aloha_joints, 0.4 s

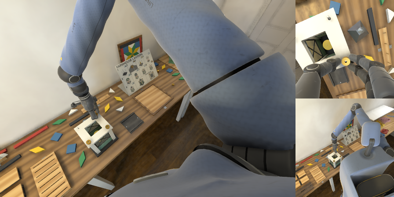R joints 115 -6 -142 104 -33 13 -164, 668 104 209, 0 0 -100, 100 -2 0, 19, tips 0 -22 176, 15 21 178, -15 20 178. Torso joints 889. Base. Camera 128 -33 900, 58 -26 -77, -40 -91 0
[2.011, -0.102, -2.470, 1.821, -0.579, 0.224, -2.860, 0.13, 0.000, -0.022, 0.176, 0.015, 0.021, 0.178, -0.015, 0.020, 0.178, 0.889, 0.000, 0.000, 0.000]

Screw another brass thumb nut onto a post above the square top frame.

[1.975, -0.061, -2.410, 1.816, -0.660, 0.207, -2.531, 0.00, 0.000, -0.003, 0.168, 0.015, 0.006, 0.172, -0.015, 0.005, 0.172, 0.889, 0.000, 0.000, 0.000]
